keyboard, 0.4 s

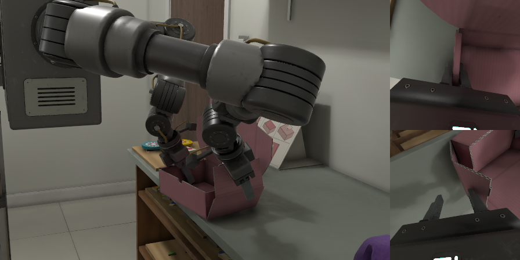R 119 358 1031, 31 80 52, -38 -39 84, 60. L -10 438 1313, 40 89 23, 42 4 -91, 12. Camera 1264, 0 22 98, 100 -2 0

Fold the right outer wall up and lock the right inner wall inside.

R> a20 f3 w45 l1 L> x6
